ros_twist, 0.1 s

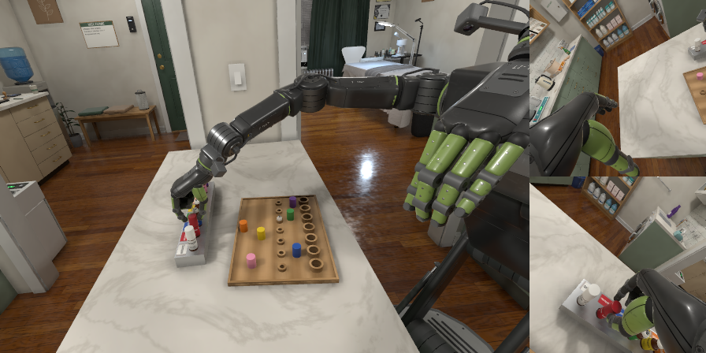R 707 -321 95, 4 -1 -100, 96 -26 4, 12, tips 15 28 124, 16 65 125, 7 43 74, -10 40 66, -22 39 59. L 448 129 335, 0 0 -100, -100 0 0, 96, tips 15 12 123, 21 -106 124, 4 -106 125, -13 -107 122, -28 -104 102. Base. Camera 746 290 511, -33 -81 -48, -91 41 -6

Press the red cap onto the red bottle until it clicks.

right_twist: {linear: {x: 0.000, y: 0.000, z: 0.000}, angular: {x: 0.00, y: 0.00, z: 0.00}}
right_gripper: {position: 0.007}
right_thumb: {thumb_x: 0.000, thumb_y: 0.000, thumb_z: 0.000}
right_index: {index_x: 0.000, index_y: 0.000, index_z: 0.000}
right_middle: {middle_x: 0.000, middle_y: 0.000, middle_z: 0.000}
right_ring: {ring_x: 0.000, ring_y: 0.000, ring_z: 0.000}
right_little: {little_x: 0.000, little_y: 0.000, little_z: 0.000}
left_twist: {linear: {x: 0.000, y: 0.000, z: 0.000}, angular: {x: 0.00, y: 0.00, z: 0.00}}
left_gripper: {position: 0.096}
left_thumb: {thumb_x: 0.000, thumb_y: 0.000, thumb_z: 0.000}
left_index: {index_x: 0.000, index_y: 0.000, index_z: 0.000}
left_middle: {middle_x: 0.000, middle_y: 0.000, middle_z: 0.000}
left_ring: {ring_x: 0.000, ring_y: 0.000, ring_z: 0.000}
left_little: {little_x: 0.000, little_y: 0.000, little_z: 0.000}
cmd_vel: {linear: {x: 0.000, y: 0.000}, angular: {z: 0.00}}
